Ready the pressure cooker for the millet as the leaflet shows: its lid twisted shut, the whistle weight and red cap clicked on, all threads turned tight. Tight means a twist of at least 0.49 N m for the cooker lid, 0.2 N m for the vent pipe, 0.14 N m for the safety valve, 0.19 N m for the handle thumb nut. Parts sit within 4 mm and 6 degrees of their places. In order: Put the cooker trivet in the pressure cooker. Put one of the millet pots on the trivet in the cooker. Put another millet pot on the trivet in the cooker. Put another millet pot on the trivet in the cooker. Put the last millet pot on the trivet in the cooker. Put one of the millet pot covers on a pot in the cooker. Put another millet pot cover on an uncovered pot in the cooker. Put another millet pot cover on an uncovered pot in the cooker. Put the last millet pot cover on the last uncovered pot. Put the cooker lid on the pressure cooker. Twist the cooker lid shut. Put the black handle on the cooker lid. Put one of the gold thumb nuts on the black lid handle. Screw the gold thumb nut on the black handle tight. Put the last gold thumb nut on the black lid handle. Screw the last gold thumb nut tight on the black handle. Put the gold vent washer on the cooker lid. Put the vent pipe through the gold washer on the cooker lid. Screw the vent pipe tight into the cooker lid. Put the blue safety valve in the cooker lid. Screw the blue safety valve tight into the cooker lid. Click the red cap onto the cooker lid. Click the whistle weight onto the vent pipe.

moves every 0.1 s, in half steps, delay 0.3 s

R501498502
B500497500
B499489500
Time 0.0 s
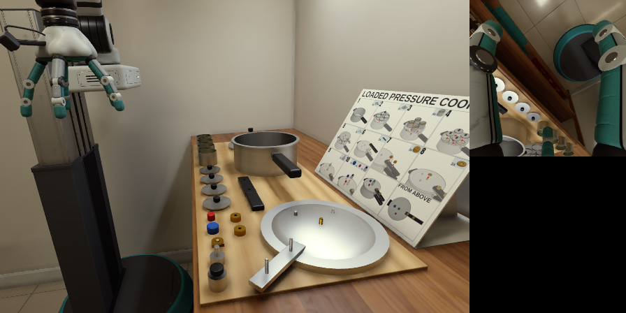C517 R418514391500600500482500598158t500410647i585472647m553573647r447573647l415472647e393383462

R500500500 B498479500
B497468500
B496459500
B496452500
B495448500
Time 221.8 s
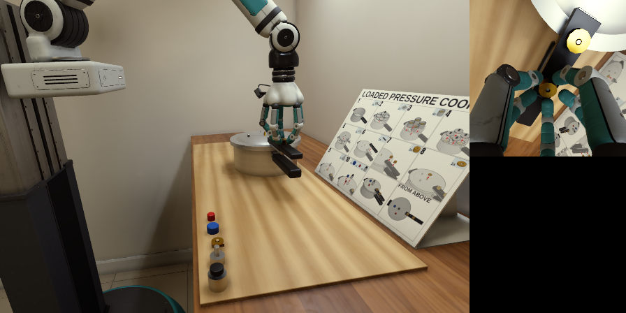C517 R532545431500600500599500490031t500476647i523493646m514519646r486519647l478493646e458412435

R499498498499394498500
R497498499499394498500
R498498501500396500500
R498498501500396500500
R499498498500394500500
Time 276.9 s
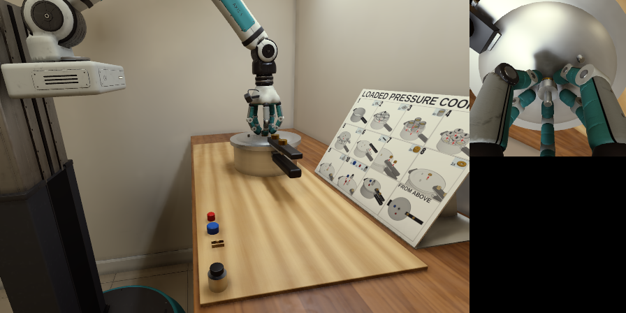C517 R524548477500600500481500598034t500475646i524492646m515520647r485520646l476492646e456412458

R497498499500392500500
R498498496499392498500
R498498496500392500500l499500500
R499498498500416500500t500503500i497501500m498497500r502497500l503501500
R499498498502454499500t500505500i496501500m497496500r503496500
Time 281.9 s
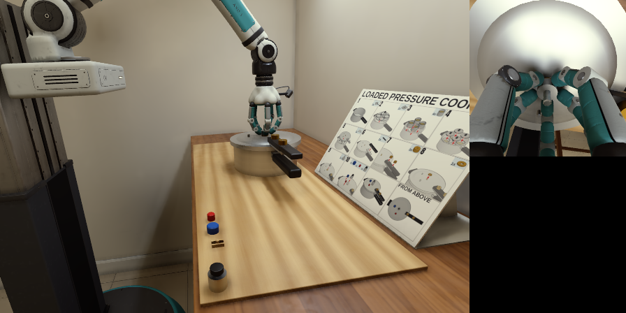C517 R524549477500600500467500406029t500477646i521493645m512518646r487518645l478492645e456412459

R498498496500392500500l499501501
R499498498500392500500
R499498498500392500500
R497498499501392502500i501500501
R496498497501392502500
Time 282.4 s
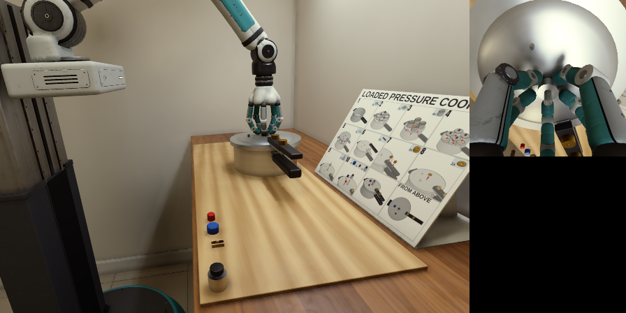C517 R524549477500600500562499422033t500475647i523492646m514520647r486519646l476492646e456412458

R498498496500392500500r500501500
R499498498500392500500
R499498498500392500500
R499498498500392500500
R498498496500392500500
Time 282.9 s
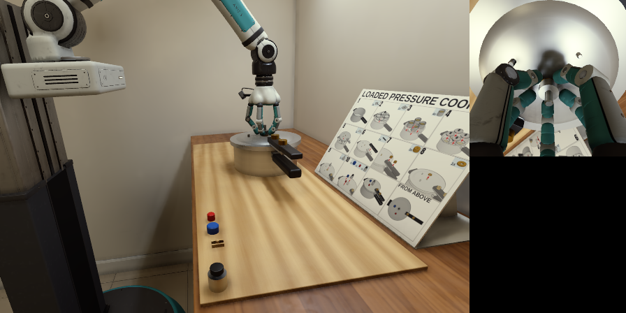C517 R524549477500600500600500509033t500475647i524492647m514520647r486520646l476493646e456412458

R497498499500392500500
R497498499500392500500
R499498498500392500500
R498498496500392500500
R498498496500392500500
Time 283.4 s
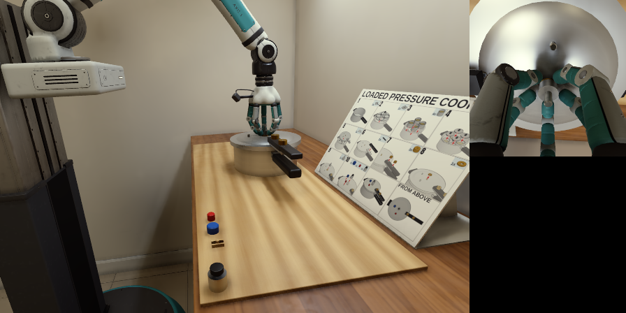C517 R524549477500600500546500589033t500475647i524492647m514520647r486520646l476493646e456412459

R498498496500392500500
R499498498500392500500
R497498499500392500500
R497498499500392500500
R498498496500392500500
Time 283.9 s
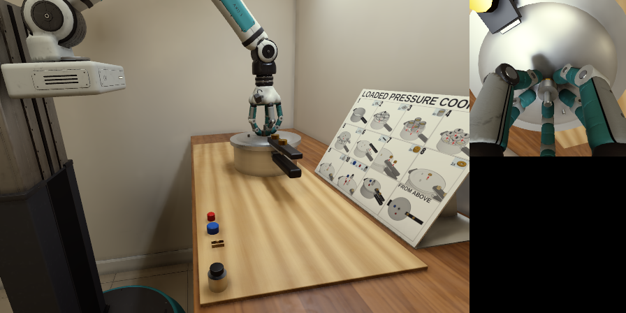C517 R524549477500600500451500587033t500475647i524492647m514520647r486520646l476493646e456412458

R498498496500392500500
R498498496500404500500t500503500i497501500m499498500r501498500l502500500
R499498498500438500500t500505500i495502500m497496500r502496500l505501500
R499496498500474500500t500505500i494502500
R497498499502492499500t500505500i494502500m497496500r503496500l505502500
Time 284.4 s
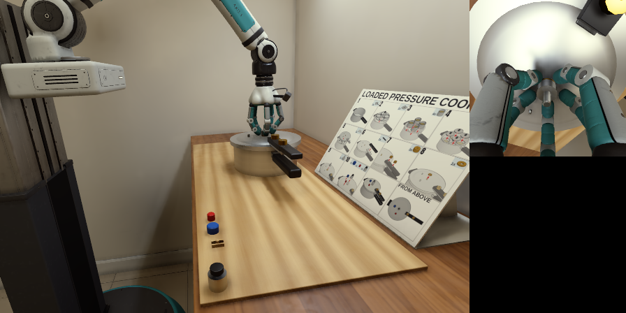C517 R524549477500600499400500509033t500476647i524492647m514519647r486520646l476493646e456412458

Rt500502500i498501499m499499500r502498500l502501500
Rt500504498i495502497m497496497r503497498l505502497
Rt500507496i491503494m494492494r505493495l509503495
Rt500506496i492503495m495493495r504494496l508503495
R498496496500502500500
